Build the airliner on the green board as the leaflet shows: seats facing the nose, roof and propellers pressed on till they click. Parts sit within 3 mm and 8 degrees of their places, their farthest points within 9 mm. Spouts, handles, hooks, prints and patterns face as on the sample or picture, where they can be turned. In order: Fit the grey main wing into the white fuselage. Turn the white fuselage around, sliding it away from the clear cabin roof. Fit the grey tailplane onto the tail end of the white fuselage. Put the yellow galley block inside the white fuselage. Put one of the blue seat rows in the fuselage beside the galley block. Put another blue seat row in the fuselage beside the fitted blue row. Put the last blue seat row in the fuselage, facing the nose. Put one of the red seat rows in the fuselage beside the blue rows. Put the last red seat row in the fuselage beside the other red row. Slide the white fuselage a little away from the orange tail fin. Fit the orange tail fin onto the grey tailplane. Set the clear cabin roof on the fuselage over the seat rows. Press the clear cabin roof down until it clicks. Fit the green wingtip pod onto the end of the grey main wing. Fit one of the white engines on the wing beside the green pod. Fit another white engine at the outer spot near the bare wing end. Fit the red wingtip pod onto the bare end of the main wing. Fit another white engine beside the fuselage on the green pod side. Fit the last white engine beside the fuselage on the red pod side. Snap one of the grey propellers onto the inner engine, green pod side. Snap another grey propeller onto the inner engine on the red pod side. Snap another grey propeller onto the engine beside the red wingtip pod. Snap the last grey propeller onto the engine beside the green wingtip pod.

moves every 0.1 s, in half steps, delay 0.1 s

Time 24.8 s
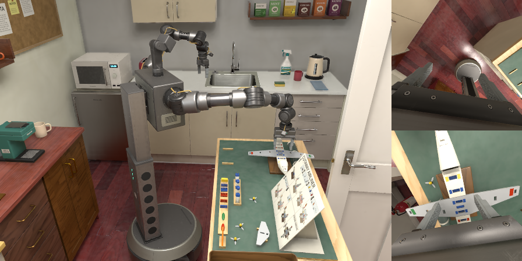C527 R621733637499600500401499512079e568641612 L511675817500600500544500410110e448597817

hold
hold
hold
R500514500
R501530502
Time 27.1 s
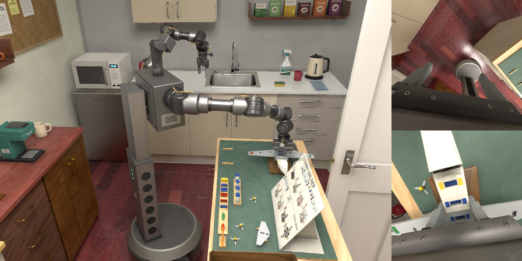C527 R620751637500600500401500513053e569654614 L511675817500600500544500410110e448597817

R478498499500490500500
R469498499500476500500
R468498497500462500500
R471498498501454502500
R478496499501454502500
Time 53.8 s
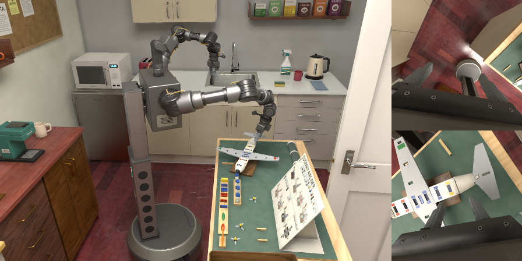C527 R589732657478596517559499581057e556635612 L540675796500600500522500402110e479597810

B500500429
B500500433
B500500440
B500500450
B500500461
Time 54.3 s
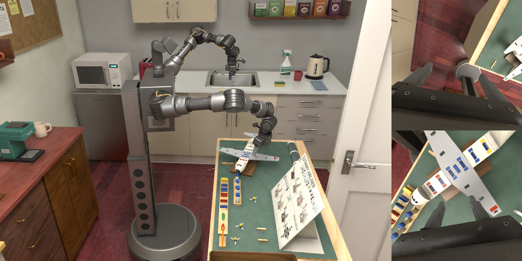C527 R579732620483596522577499564057e536635584 L565675766500600500498500400110e509597794

R499498505 L497500506 B500500474
B500500489
R501500506
L499500505
L499500503
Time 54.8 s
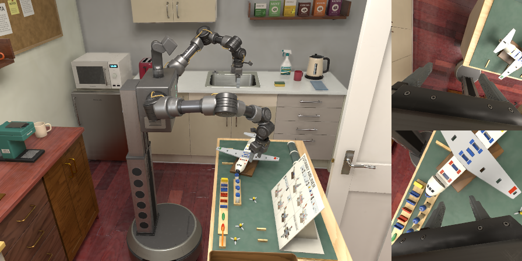C527 R576732614484596523580499560057e531636580 L568675760500600500493500400110e514597791

hold
hold
hold
hold
hold
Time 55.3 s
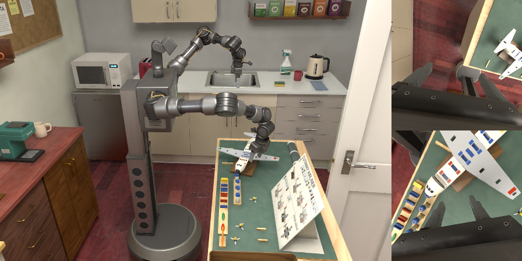C527 R576732614484596523580499560057e531636580 L568675760500600500493500400110e514597791

R482498497496510500500
R458496492491520501493
R425496486484536500500
R401496481478550499500
R381502479475562496500
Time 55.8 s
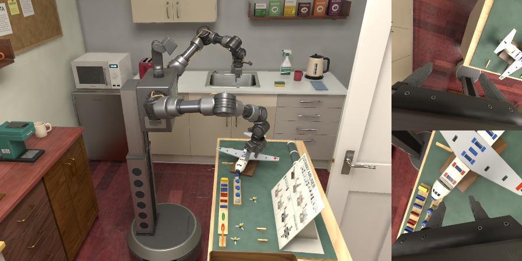C527 R566732612488598517589503545050e526633569 L568675760500600500493500400110e514597791

R377510479476566495500
R380526480478564494500e469508451
R392542481482556492500
R423564487487540494500e498556480
R454578492492524498500e509576495
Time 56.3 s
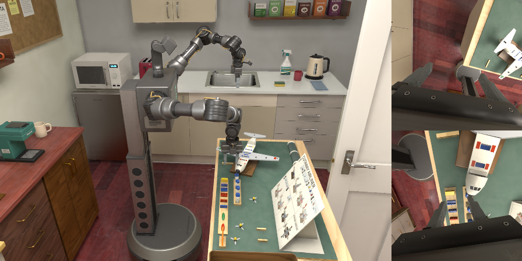C527 R538738607499600502600501495050e519638557 L568675760500600500493500400110e514597791

R479576496496512500500e511566498
R495558499e510542506
R500530500
R498512501
hold
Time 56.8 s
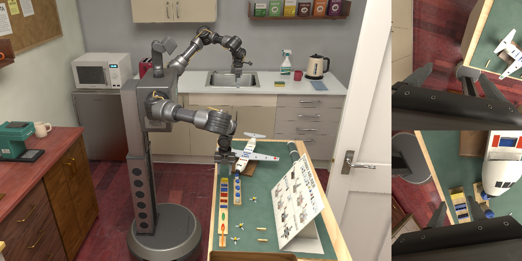C527 R534752606500600499599500487050e521648558 L568675760500600500493500400110e514597791

hold
hold
R502514499
R504528500503500501500
R504542500
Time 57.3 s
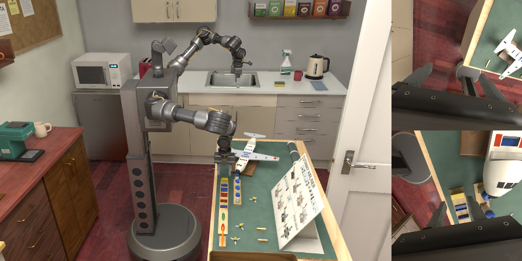C527 R534753606500600500599500487050e521650558 L568675760500600500493500400110e514597791

R502546499
R500540500
R500528500
R500514500
R500506500
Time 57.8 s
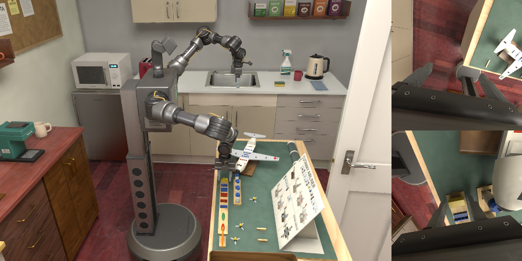C527 R534763606499600501599501487050e522656559 L568675760500600500493500400110e514597791

hold
R498500501499500498480
hold
R500498500500500500500
hold
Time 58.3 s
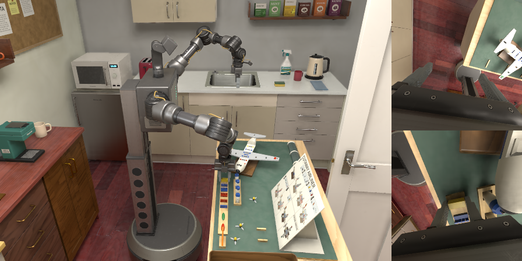C527 R534763606500600500599500487035e522657559 L568675760500600500493500400110e514597791

hold
R500500500500500500494
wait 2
R498480501
R498456501
R500426500
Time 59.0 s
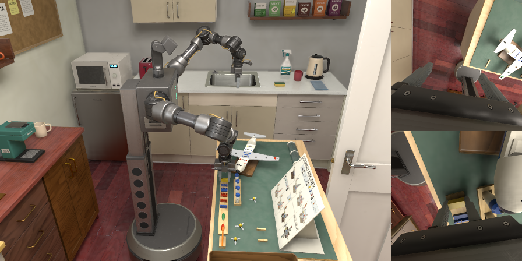C527 R534761606500600500599500487035e521654558 L568675760500600500493500400110e514597791

R501408502e492430493
R512404516500502500500e500424507
R525414536500506500500
R545428566499508503500
R564440590499510503500
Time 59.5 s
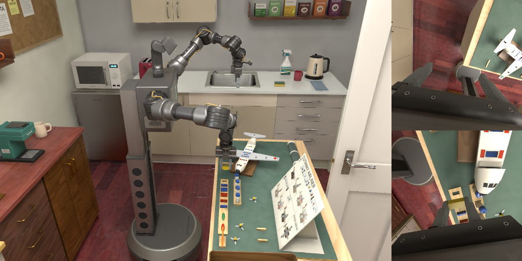C527 R539738613500600501599500484035e523638562 L568675760500600500493500400110e514597791

R574452605498512501500
R577462610499512498500
R576470611499512498500
R576478611502512499500e536492618
R578488612502514499500e530496624
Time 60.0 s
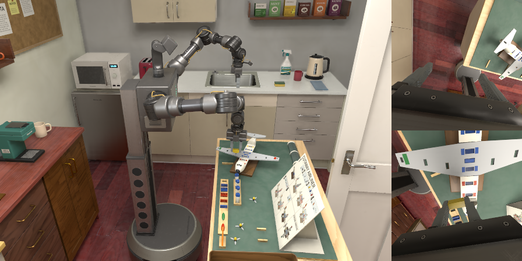C527 R558729640499600500596501473035e534633590 L568675760500600500493500400110e514597791

R581494612502514499500e525508631
R579506613499514498500
R575518609499512498500
R565536592501510497500
R549550569501508497500
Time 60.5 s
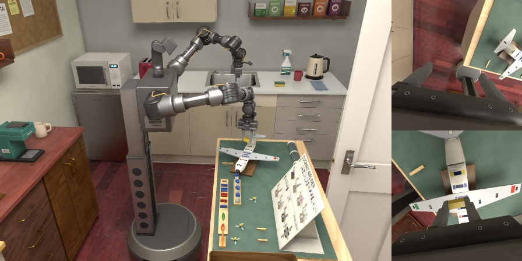C527 R577731667499600500593501463035e538639624 L568675761500600500493500400110e514597791

R527556535
R511550512
R503532498
hold
hold
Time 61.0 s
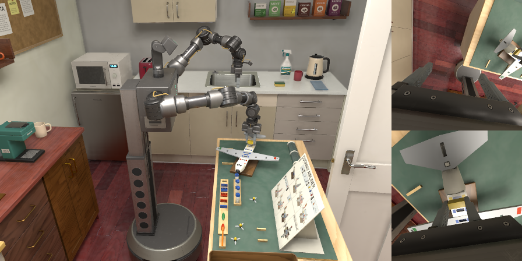C527 R580741672500600500592500461035e538648632 L568675760500600500493500400110e514597791

hold
hold
R499508498
R499516498
R499520498
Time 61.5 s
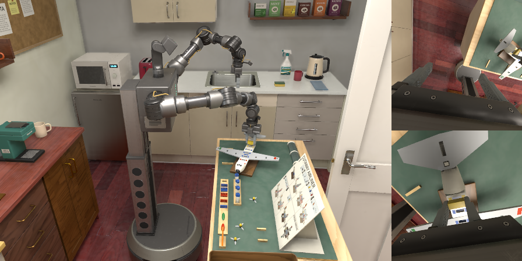C527 R580742671500600500592500461035e538649632 L568675760500600500493500400110e514597791

R500516500
R500514500
R497514499
R497516499
R496520500499500503500
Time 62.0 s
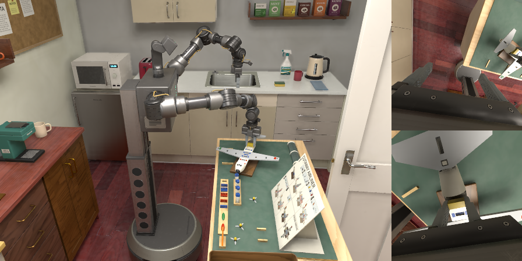C527 R580745671501600500592500461035e538651632 L568675760500600500493500400110e514597791

R496520500
hold
hold
R496514500
R496518500
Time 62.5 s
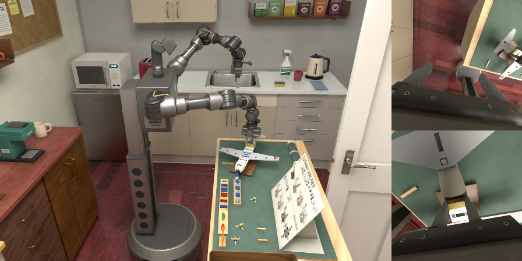C527 R580746671500600500592500461035e538651633 L568675760500600500493500400110e514597791

hold
R496520500
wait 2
R497510502
R498502501500500504510
R498500501
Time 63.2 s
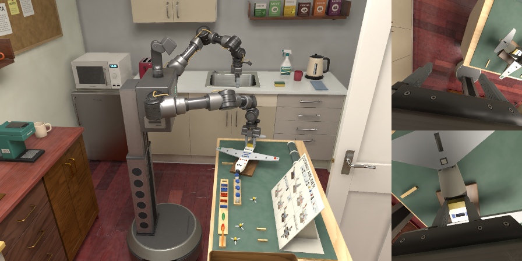C527 R580746671500600500592500461035e538652633 L568675760500600500493500400110e514597791

hold
hold
R497496499
R499478498
R499460494500502500505
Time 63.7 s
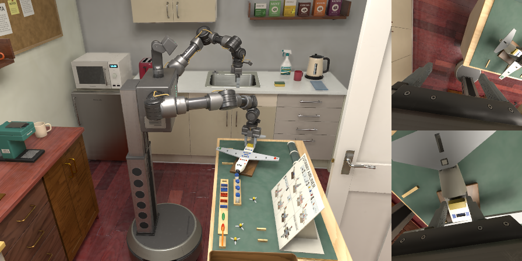C527 R580745671498600500592501461045e538651633 L568675761500600500493500400110e514597791

R490448475500516500500
R479446452500534500500
R463456415499558498500
R451466387499574498500e500470357
R446478372500586500500e489472349
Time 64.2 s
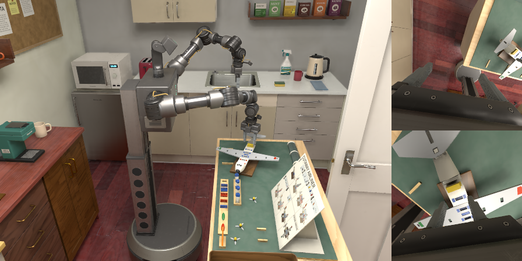C527 R575734660499600500577500437050e539642611 L568675761500600500493500400110e514597791

R444486368500590500500e477472356
R440494368499592503500e467480360
R442496372499590503500e459490365
R441502370498590501500e451506367
R443506369498590501500e443510374
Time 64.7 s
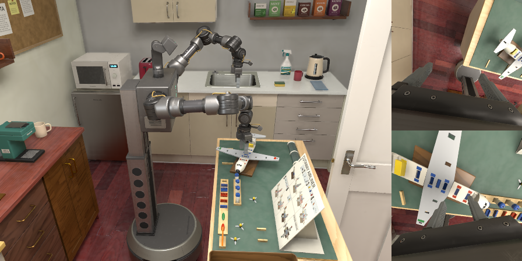C527 R561731627500600500511500401050e530638576 L568675761500600500493500400110e514597791

R442510367498590501500e433514377
R443510369500590500500e425514386
R443514369500590500500
R445514373500588500500
R443520374498588501500
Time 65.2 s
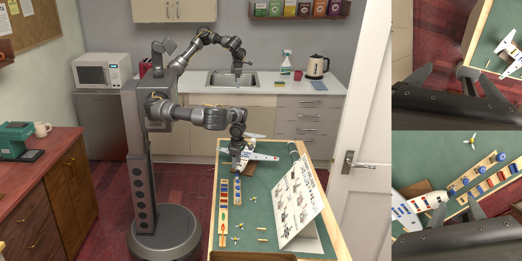C527 R547734595500600500438500421050e511642547 L568675760500600500493500400110e514597791

R443524374498588501500
R445530373498588501500e398524423
R447536376500586500500e401524437
R452544389500578500500e410528448
R457552405500566500500e429528465
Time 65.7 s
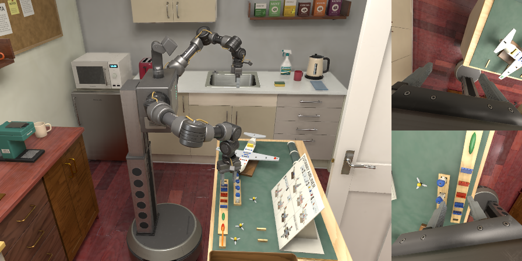C527 R533741563500600500401500485050e486649529 L568675760500600500493500400110e514597791

R473554442500540500500e460530479
R488548472498518501500e488528495
R498532492498506501500e503518501
hold
R501500502
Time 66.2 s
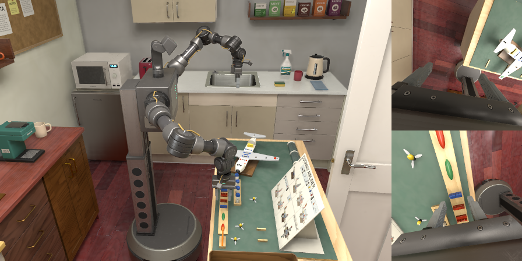C527 R528752552499600500401499511050e481654527 L568675760500600500493500400110e514597791

hold
hold
R501514502502498499500
R504530502
R504544502
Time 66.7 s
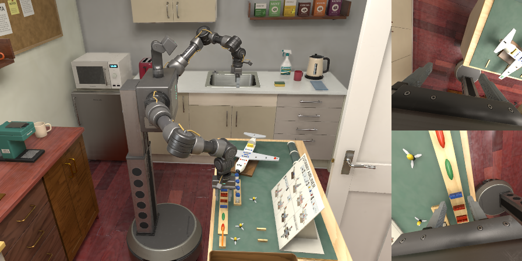C527 R528753553500600500401500510050e482655527 L568675760500600500493500400110e514597791

R500546500499500498500
R500540500
R500528500
R500514500
R498506501
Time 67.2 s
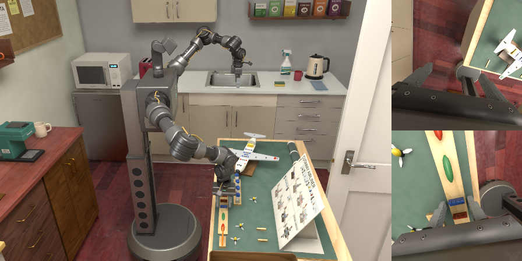C527 R528763553501600500401501510050e484659528 L568675760500600500493500400110e514597791

hold
R498500501500500500480
hold
hold
hold
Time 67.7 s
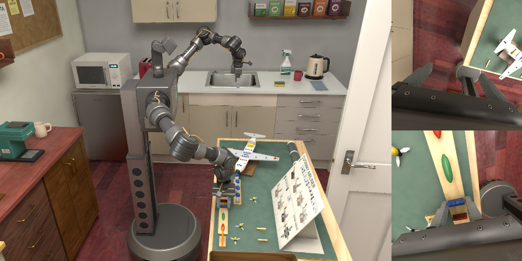C527 R528763553501600500401501510036e484659528 L568675760500600500493500400110e514597791

hold
R500498500500500500493
R500500500500500500504
R500500500
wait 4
R500480500
R503458505500496500500
R511438526500480500500
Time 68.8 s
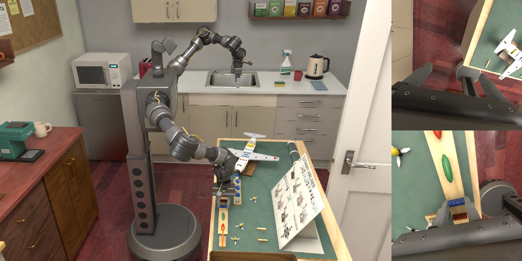C527 R528761553501600500400501510036e483658527 L568675760500600500493500400110e514597791

R521426552500462500500
R534422579498442501500e554460526
R544426597498428501500e574456540
R549434608499420503500e587456554 Le500500500
R548442611501416502500e586460561
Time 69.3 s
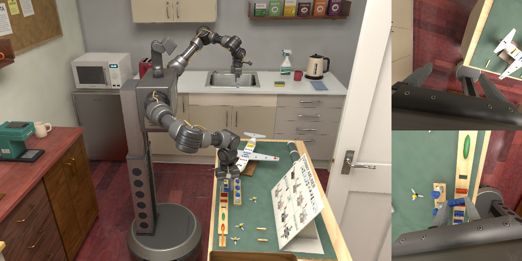C527 R536743570501600500406501466036e496649535 L568675760500600500493500400110e514598791

R548448615501414502500e591448574
R550454619500412500500e591446586
R554458621500412500500e588448597
R551468621500412500500
R553472624502408499500
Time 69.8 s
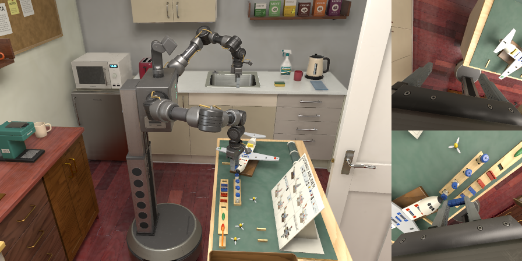C527 R548731599500600500454500411036e518637556 L568675760500600500493500400110e514597791

R553476624502406499500
R552484622502408499500
R553490624500408500500
R554498626500406500500e547486630
R554504626502406499500e539498632
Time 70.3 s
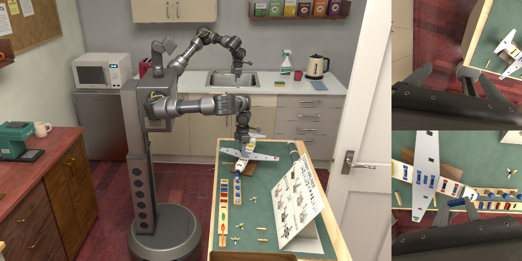C527 R562727630499600500532500405036e533633586 L568675760500600500493500400110e514597791

R554516626502406499500
R550528619502410499500
R544540599502424499500
R534550575502442499500
R519554540502468499500
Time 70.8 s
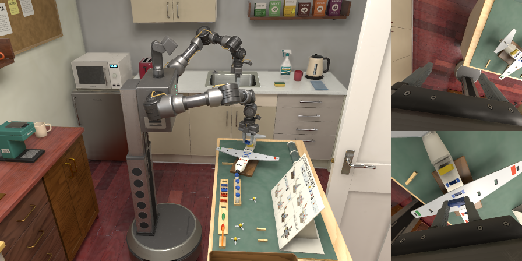C527 R574733659499600500588501452036e539638618 L568675761500600500493500400110e514597791

R508548514501486497500
R502530499
R501512497
hold
hold
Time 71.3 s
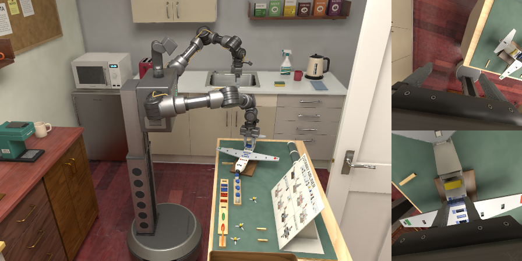C527 R576741662500600500592500461036e539643621 L568675760500600500493500400110e514597791

R498508501
R499514498
R499518498
R499514498
R500514500
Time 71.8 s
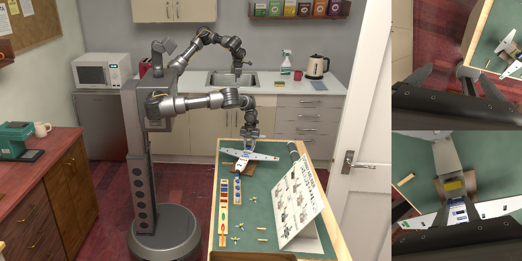C527 R576744662500600500592501461036e539645621 L568675760500600500493500400110e514597791

R500514500
R497514499
R497512499499500503500
R497510499
hold
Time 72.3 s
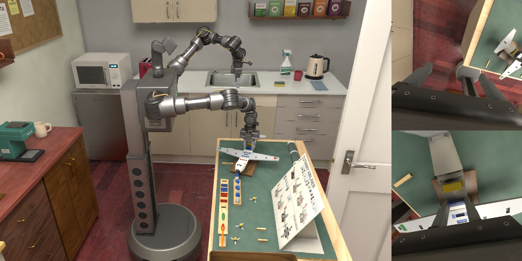C527 R576746662499600500592500461036e539647622 L568675760500600500493500400110e514597791

hold
hold
R497506499
R498500501501500502510
hold
hold
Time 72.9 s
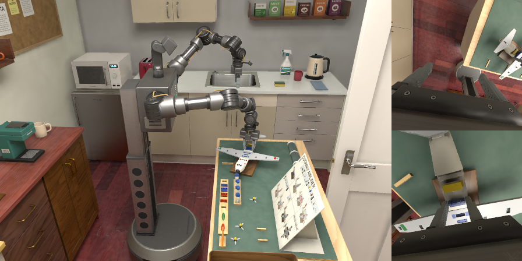C527 R576746662499600500592501461046e539647621 L568675760500600500493500400110e514597791

hold
R500496500
R500480500
R498464497
R490448483500498500500
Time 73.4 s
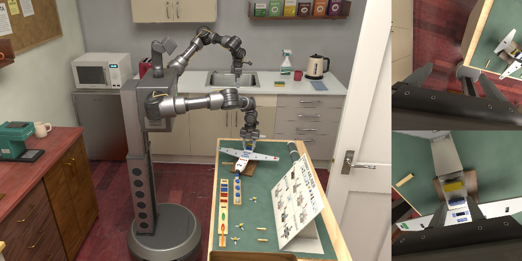C527 R576743662499600500592501461046e539644621 L568675760500600500493500400110e514597791

R480444465500496500505
R462450434500492500500
R447462408500488500500
R441476393500486500500
R437488386500486500500
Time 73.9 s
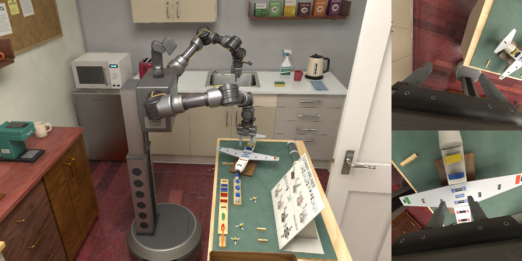C527 R566732645500600500595500468051e536633599 L568675760500600500493500400110e514597791

R435498387501486502500
R435504387501486502500e461484389
R434510386498486501500
R434514386498486501500
R433520388500486500500e443524385
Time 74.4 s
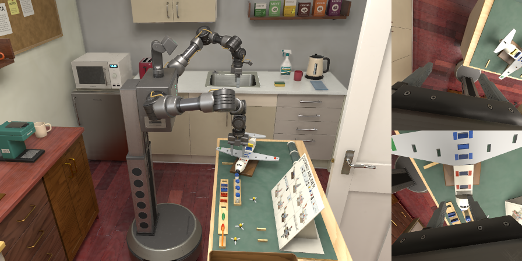C527 R550733617500600500598500480051e526630571 L568675760500600500493500400110e514597791

R436526389500486500500e436536385
R436534389500486500500e429550389
R441542393498488501500e426552400
R448552410498490501500e430564416
R458560427500490500500e441564437
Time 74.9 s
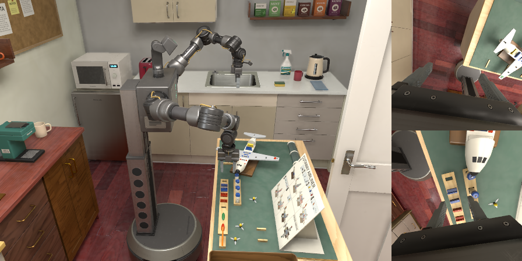C527 R534744589500600500600500492051e509642545 L568675760500600500493500400110e514597791

R475556457e466552464
R489546481e489534488
R498528497
hold
hold
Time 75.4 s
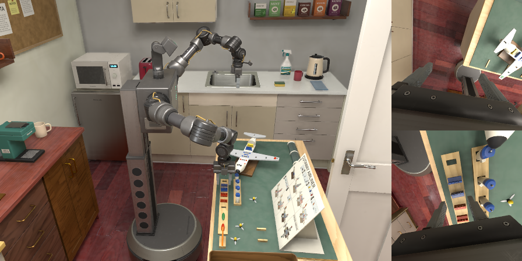C527 R532752585500600500600500494051e504650541 L568675760500600500493500400110e513598790

hold
hold
R502514499
R504530500497500499500
R502544499
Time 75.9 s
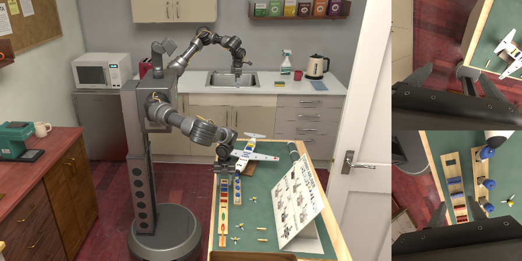C527 R532754585500600500600500494051e505652541 L568675760500600500493500400110e514598790

R500546500
R500542500
R500530500
R500516500
hold
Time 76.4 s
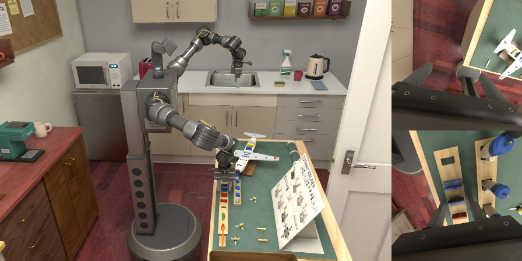C527 R532763585500600499600500494051e507657543 L568675760500600500493500400110e514598790

hold
R500498500500502500479
hold
hold
hold
hold
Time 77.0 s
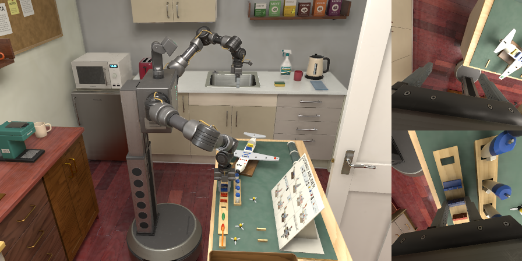C527 R532763585500600499600500493036e507657543 L568675760500600500493500400110e514598790

hold
R500500500500500500493
R500500500500500500504
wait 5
R500480500
R502456503
R513428523500502500500
R525410548500506500500e527442526
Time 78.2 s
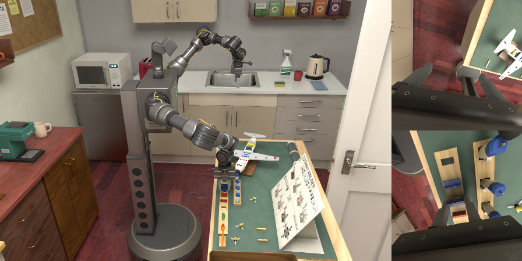C527 R533755586500600500600500492036e507653542 L568675760500600500493500400110e514598790

R541404571500508500500e547432549
R550410587499510503500
R558420600499512503500
R561432606500514500500
R564442611500516500500
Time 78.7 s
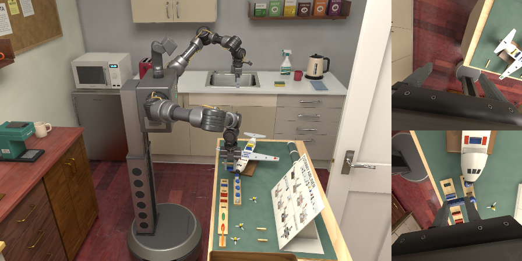C527 R544736605500600499599500484036e521639559 L568675761500600500493500400110e514597791

R565452613500516500500
R567468616500516500500
R569482619502514499500e548490620
R569500619499514498500
R569516615499516498500
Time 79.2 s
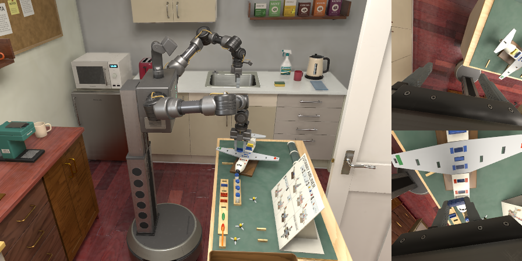C527 R561727634499600499596501471036e534635588 L568675760500600500493500400110e514598790

R558540600501514497500
R546558575502510499500
R526564541
R511556515
R502534499
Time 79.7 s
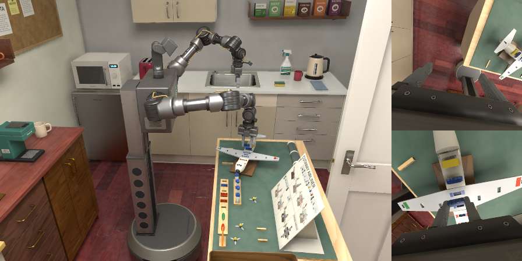C527 R572739653499600499593500463036e539645608 L568675761500600500493500400110e514598790

hold
R499502498
hold
hold
R501508497499502498500
